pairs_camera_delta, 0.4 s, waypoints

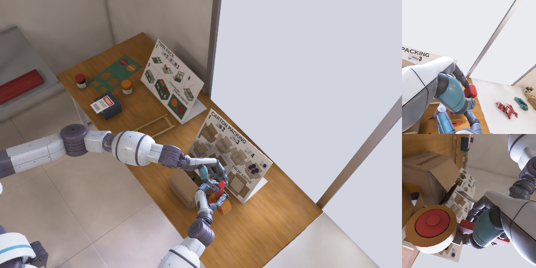R 79 259 1697, 71 -30 64, -61 -72 33, 35, tips 21 31 153, 29 86 154, 6 86 155. L 82 218 1627, 53 84 9, -76 52 -38, 14, tips 21 -35 153, 23 -82 154, 9 -56 79. Base. Camera 1828, 5 -54 -84

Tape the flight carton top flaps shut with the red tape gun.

R: position x=+0 y=+0 z=-1 rotation rx=+0.2 ry=+0.2 rz=-0.1 grip=-6 thumb thumb_x=+0 thumb_y=+5 thumb_z=+0 index index_x=+1 index_y=-4 index_z=+0 middle middle_x=+0 middle_y=-6 middle_z=+0 | L: position x=-1 y=-1 z=-1 rotation rx=+0.0 ry=+0.1 rz=-0.1 grip=-14 thumb thumb_x=+5 thumb_y=-31 thumb_z=-11 index index_x=+5 index_y=+33 index_z=-12 middle middle_x=+0 middle_y=+0 middle_z=+0
